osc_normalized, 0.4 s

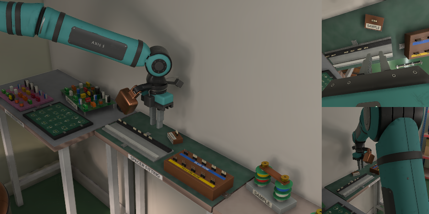R 851 144 96, -1 -2 -100, 74 -67 0, 22. Base. Camera 959 -1019 764, -7 88 -46, 100 8 1

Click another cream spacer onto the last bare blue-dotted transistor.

[-0.375, 0.349, -0.060, 0.004, -0.003, -0.001, 0.60, 0.000, 0.000, 0.000]
